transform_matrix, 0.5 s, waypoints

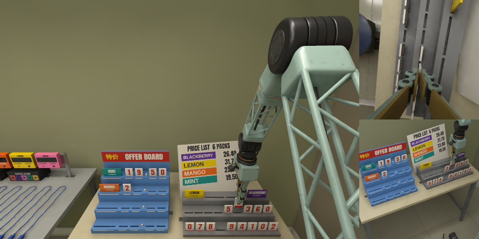R 751 -111 161, 1 0 -100, 100 0 1, 4. Base. Camera 73 210 857, 94 0 -34, 0 -100 0
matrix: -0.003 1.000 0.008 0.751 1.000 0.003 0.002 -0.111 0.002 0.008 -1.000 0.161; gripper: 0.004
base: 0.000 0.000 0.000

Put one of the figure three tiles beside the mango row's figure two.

matrix: -0.002 1.000 0.001 0.758 1.000 0.002 0.003 -0.039 0.003 0.001 -1.000 0.241; gripper: 0.000
